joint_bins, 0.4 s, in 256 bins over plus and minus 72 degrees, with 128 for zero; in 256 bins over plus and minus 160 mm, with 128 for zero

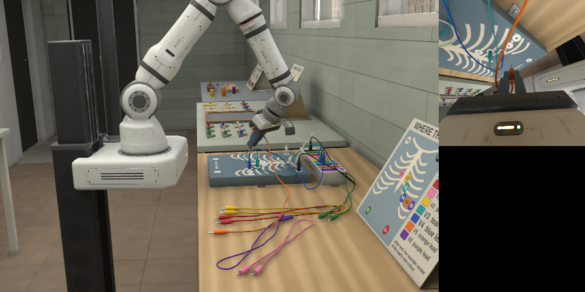R joints -7 33 121 31 60 -157, 394 139 939, -49 38 -78, -64 -77 2, 10. Torso joints 542. Base. Camera 410 -1461 1312, -8 97 -23, 100 7 -3

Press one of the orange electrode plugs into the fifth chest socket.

127 138 127 131 119 121 0 128 128 128 128
